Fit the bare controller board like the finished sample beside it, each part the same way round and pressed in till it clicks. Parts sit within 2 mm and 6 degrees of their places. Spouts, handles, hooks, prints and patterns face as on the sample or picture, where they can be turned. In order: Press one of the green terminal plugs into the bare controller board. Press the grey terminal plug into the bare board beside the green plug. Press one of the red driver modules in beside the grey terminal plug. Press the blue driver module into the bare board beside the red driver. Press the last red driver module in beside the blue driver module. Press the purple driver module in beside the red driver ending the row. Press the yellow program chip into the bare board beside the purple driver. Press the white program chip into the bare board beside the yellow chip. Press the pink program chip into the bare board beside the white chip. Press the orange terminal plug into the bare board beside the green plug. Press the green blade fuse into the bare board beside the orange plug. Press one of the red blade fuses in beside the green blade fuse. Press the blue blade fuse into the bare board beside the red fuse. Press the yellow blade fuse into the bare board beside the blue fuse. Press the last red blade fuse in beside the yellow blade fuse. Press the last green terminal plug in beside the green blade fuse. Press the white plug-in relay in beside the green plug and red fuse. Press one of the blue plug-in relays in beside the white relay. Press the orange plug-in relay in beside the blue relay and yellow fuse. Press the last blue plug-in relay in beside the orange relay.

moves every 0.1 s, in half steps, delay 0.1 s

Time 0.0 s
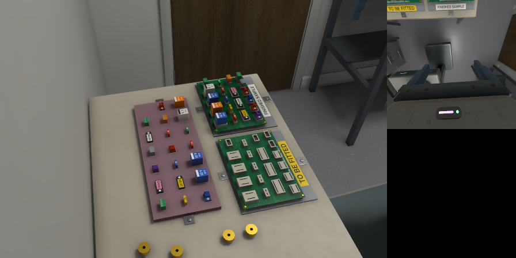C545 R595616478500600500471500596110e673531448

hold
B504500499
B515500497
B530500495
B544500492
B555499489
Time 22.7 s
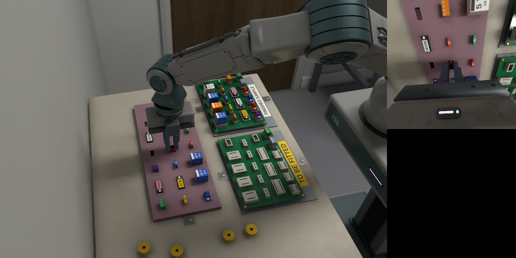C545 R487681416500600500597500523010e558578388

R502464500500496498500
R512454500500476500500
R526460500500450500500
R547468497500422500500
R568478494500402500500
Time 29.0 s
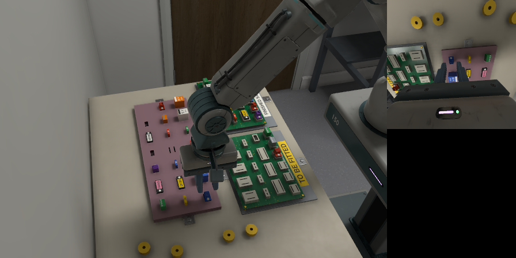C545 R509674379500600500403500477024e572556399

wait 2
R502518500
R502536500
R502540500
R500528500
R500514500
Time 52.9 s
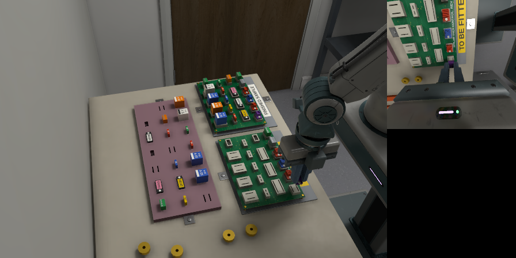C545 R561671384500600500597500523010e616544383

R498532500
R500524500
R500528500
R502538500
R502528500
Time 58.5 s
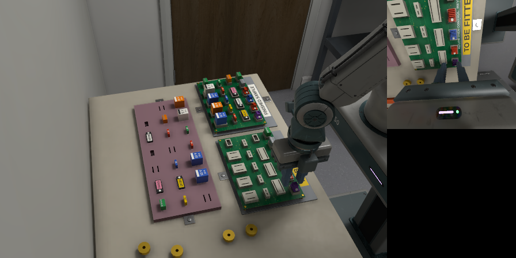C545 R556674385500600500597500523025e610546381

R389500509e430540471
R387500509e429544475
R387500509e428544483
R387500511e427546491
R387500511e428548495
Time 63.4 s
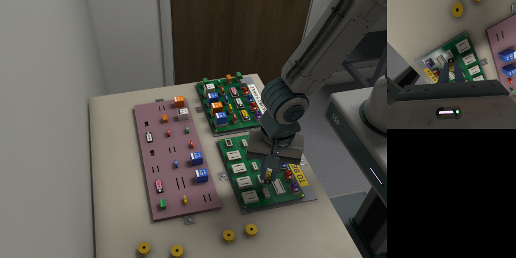C545 R546673386500600500400500509012e592542404

R520500499500460498500
hold
hold
hold
hold
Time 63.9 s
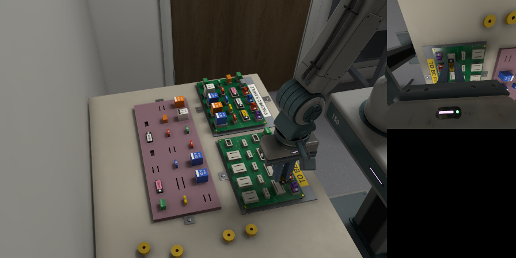C545 R552673386501600500403501476012e594540407

R500518500
R500536500
R500538500
R498526500
R500524500498500502500
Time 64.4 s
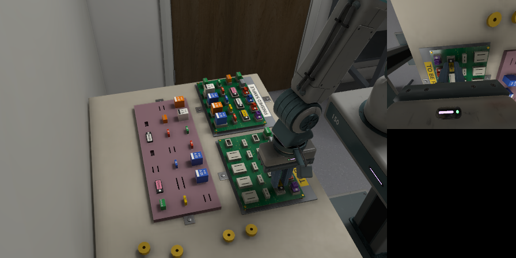C545 R551679386501600501403501477012e590543404

R500530500
R500522500
R500514500
R500506500
R500500500
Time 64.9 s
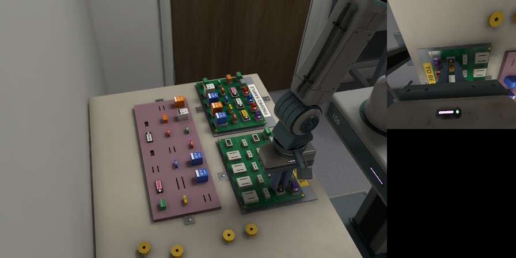C545 R551680386500600500403500477012e588543404

R500498500
hold
hold
R500518500
R500534500
R500526500
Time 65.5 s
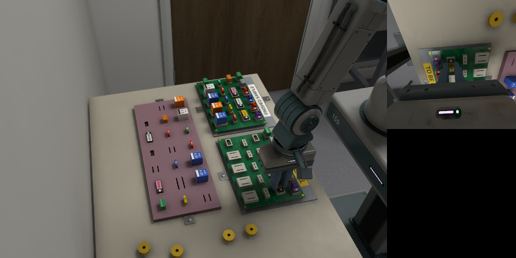C545 R551680386499600500403499477012e588543404

R500514500
R500506500e503504490
R500502500e505502491
R500500500e501500494
Re498500500
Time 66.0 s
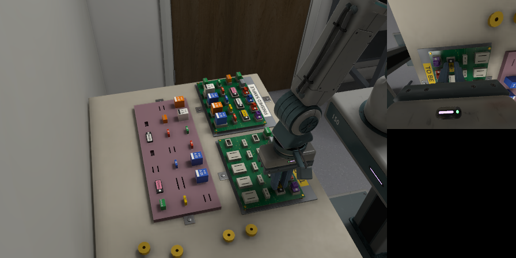C545 R551680386500600500403500477012e589544403

hold
hold
R500500500500500500512
hold
hold
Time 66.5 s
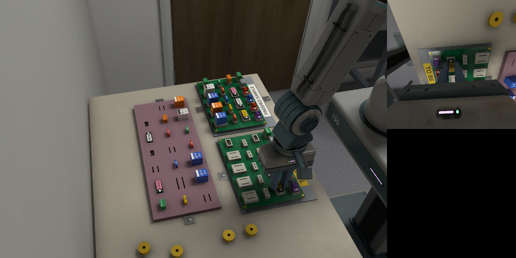C545 R551680386499600500403499477025e589543403

hold
R500490500
R500470500
R489460506
R469470518
R443486532
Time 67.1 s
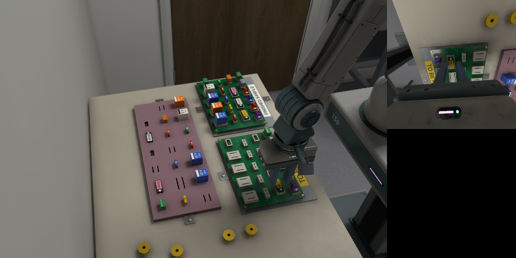C545 R551675386500600500403499477024e592541405

R417496542
R404498548
R399500551
R399500551
R401500552
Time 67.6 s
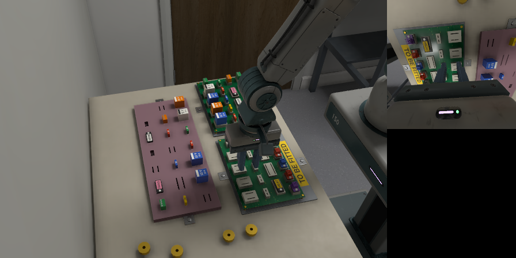C545 R531674396500600500403500477024e583545410

R399500551
R399500551
R399500551
R401500552
R401500552
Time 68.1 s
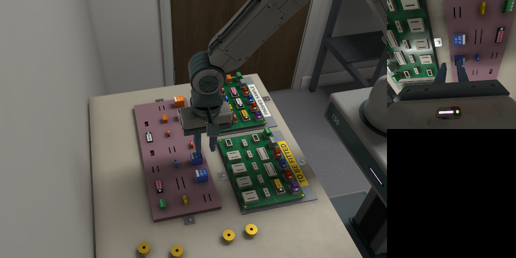C545 R506674409500600500403500477024e568553416

R399500551e445552518
R399500551
R399500551
R412500545
R434500534
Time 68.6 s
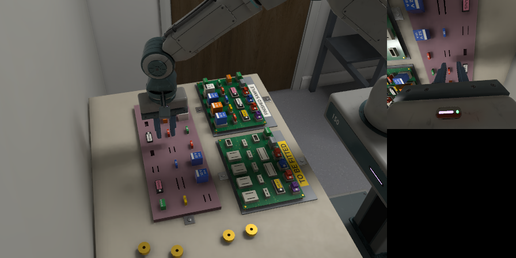C545 R481674421500600500403500477024e554567421

R460500520
hold
hold
hold
hold
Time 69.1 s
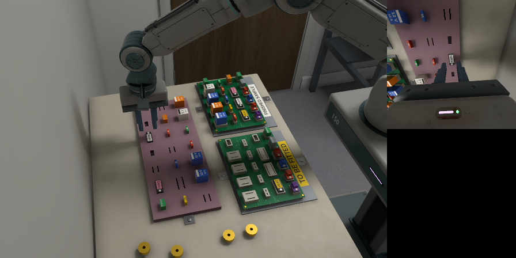C545 R471674426500600500403500477024e549574424

hold
R500526500
R498546500
R500550500
R498530500
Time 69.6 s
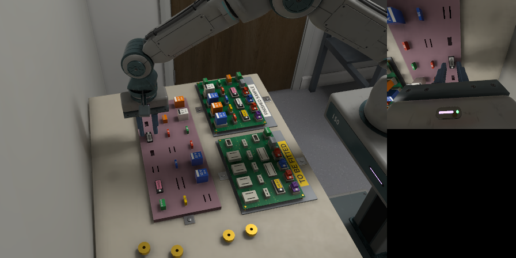C545 R471680426500600500403500477024e548576424

R502514500
hold
hold
hold
R500500500500500500475
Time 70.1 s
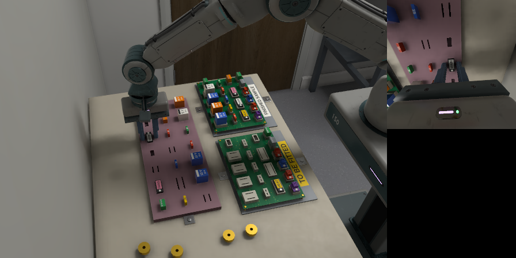C545 R471682426500600500403500477024e546578424

R500502500
hold
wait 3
R500484500
R502464500500504500500
R513450494500524500500
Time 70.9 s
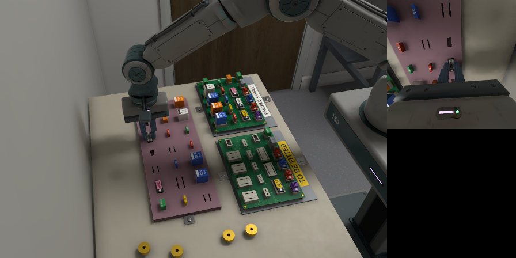C545 R471682426500600500403500477012e547578424

R532456489500550498500
R558470477500578498500e541448456
R582486468500598498500
R597494462502610500500
R600498465502612498500
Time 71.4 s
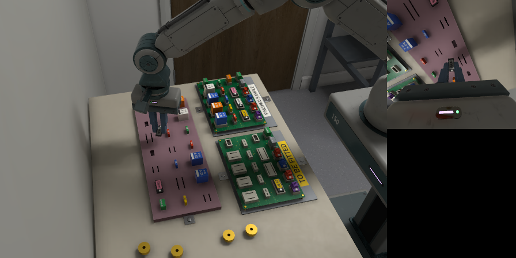C545 R481673422500600500403500525012e555566417

R598500464500612498500
R598502464500612498500
R599500462500612500500e563464443
R601500463500612500500e565468443
R599500462500612498500e567472447
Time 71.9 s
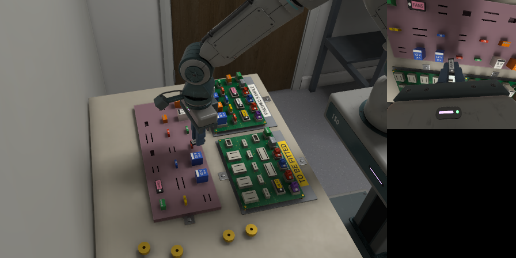C545 R506673414500600500466500594012e571555404

R598500464500612498500e568476454
R598500464500612498500e569476456
R601500463500612498500e571478458
R599500462500612498500e573482461
R594502466500608500500e574486463
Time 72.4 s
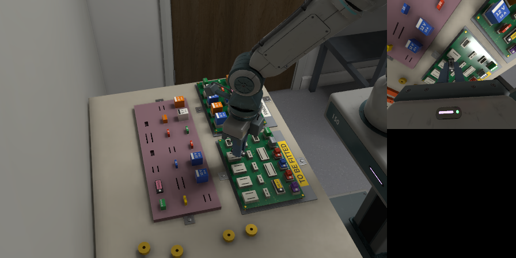C545 R531673405500600500559500581012e588548392

R575500473500592500500
R554500480500570498500
R526500490500540498500
hold
R502500500500502500500
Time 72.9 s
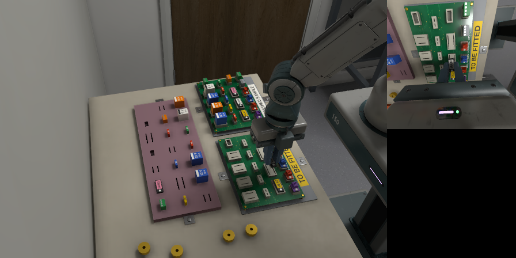C545 R548673399500600500597500524012e602546385

hold
R500500500
hold
hold
R500520500
R500536500
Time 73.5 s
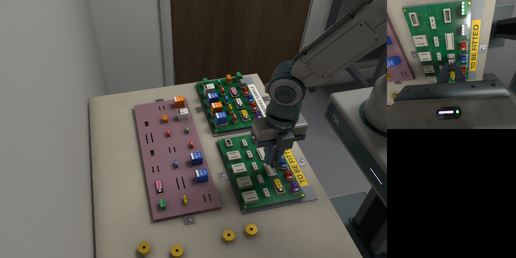C545 R548673399500600500597500523012e602546385

R500536500
R498524500
R500526500
R500534500
R500530500
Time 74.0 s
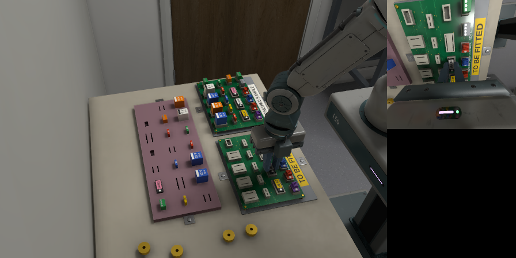C545 R548679399500600500597500523012e597549383

R500522500
R500512500
R500504500
hold
hold
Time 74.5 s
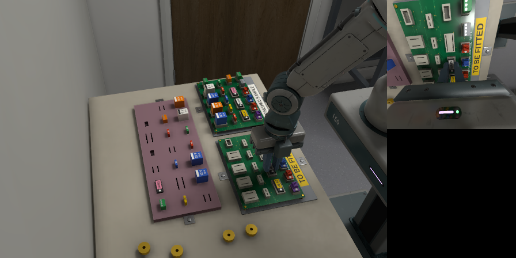C545 R548679399500600500597500523012e597549384

R500498500
R500494500
hold
R502498502
R502504502
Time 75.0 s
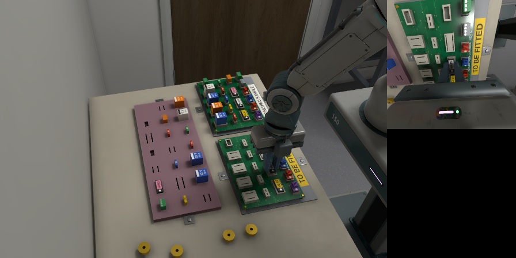C545 R548678399500600500597500523012e597548384

R500510500
R500516500
R500518500
R500514500
hold
